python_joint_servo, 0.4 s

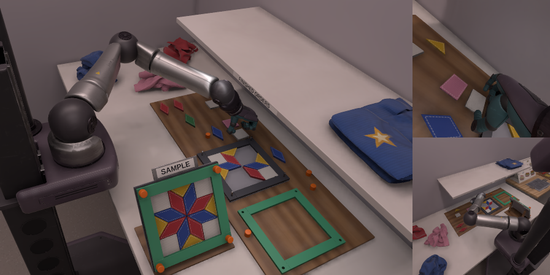R joints -50 83 -80 100 118 59 -65, 624 33 29, 0 0 -100, 100 6 0, 32, tips 16 15 108, 16 79 108, 7 44 74, -10 40 66, -21 39 59. Torso joints 645. Base. Camera -6 -810 851, 38 67 -64, 89 -45 7
arm.servo_j([-0.876, 1.441, -1.392, 1.744, 2.064, 1.027, -1.131])
arm.gripper.move(0.032)
arm.move_thumb(0.016, 0.015, 0.108)
arm.move_index(0.016, 0.079, 0.108)
arm.move_middle(0.007, 0.044, 0.074)
arm.move_ring(-0.010, 0.040, 0.066)
arm.move_little(-0.021, 0.039, 0.059)
torso.move(0.645)
base.move(0.000, 0.000, 0.000)

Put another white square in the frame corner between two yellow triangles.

arm.servo_j([-0.876, 1.447, -1.384, 1.744, 2.075, 1.022, -1.138])
arm.move_index(0.016, 0.078, 0.108)
arm.move_middle(0.007, 0.044, 0.073)
arm.move_little(-0.022, 0.039, 0.059)
